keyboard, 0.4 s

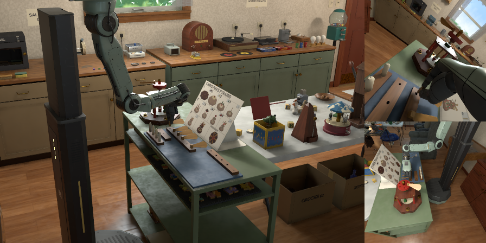R -60 897 2196, -2 100 6, -36 -7 93, 0, tips 19 44 148, 22 69 150, 8 53 80, -13 50 71. Base. Camera 1772, 0 38 92, 100 -1 0

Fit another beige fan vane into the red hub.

> r41 w5 e8 middle 0 1 -2 ring 0 1 -1
